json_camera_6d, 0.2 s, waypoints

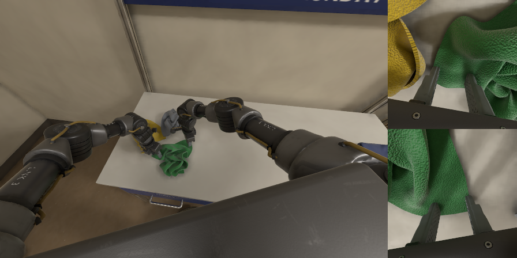R -34 79 889, 0 58 81, -34 -76 55, 40. L -222 152 833, 12 62 77, 90 26 -35, 40. Base. Head -14 54. Camera 1604, 0 -58 -81
{"right": {"position": [-0.034, 0.079, 0.889], "rotation": [-0.941, 0.273, -0.200, -0.338, -0.764, 0.549], "gripper": 0.040}, "left": {"position": [-0.222, 0.152, 0.833], "rotation": [0.423, -0.738, 0.526, 0.898, 0.265, -0.351], "gripper": 0.040}, "base": [0.000, 0.000, 0.000], "head": [-0.248, 0.950]}

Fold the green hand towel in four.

{"right": {"position": [-0.033, 0.081, 0.890], "rotation": [-0.942, 0.271, -0.199, -0.337, -0.765, 0.549], "gripper": 0.030}, "left": {"position": [-0.220, 0.155, 0.836], "rotation": [0.423, -0.737, 0.526, 0.896, 0.253, -0.366], "gripper": 0.030}, "base": [0.000, 0.000, 0.000], "head": [-0.249, 0.950]}
